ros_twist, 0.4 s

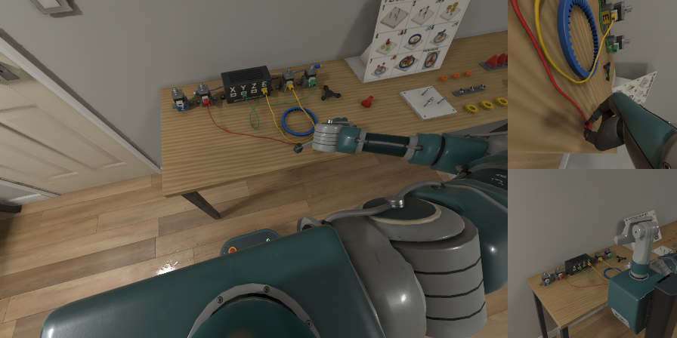R 380 -433 23, -22 -64 -74, 95 -30 -2, 3, tips 15 34 124, 16 60 125, 7 44 65, -9 41 58, -21 40 53. Base. Camera 110 -22 563, 41 -11 -91, -27 -96 0

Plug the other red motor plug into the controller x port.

twist: {linear: {x: 0.065, y: 0.082, z: 0.117}, angular: {x: 0.01, y: 0.01, z: 0.56}}
gripper: {position: 0.000}
thumb: {thumb_x: 0.000, thumb_y: 0.003, thumb_z: -0.002}
index: {index_x: 0.000, index_y: -0.003, index_z: 0.000}
middle: {middle_x: 0.000, middle_y: 0.003, middle_z: -0.006}
ring: {ring_x: -0.002, ring_y: 0.002, ring_z: -0.001}
little: {little_x: -0.001, little_y: 0.002, little_z: -0.002}
cmd_vel: {linear: {x: 0.000, y: 0.000}, angular: {z: 0.000}}
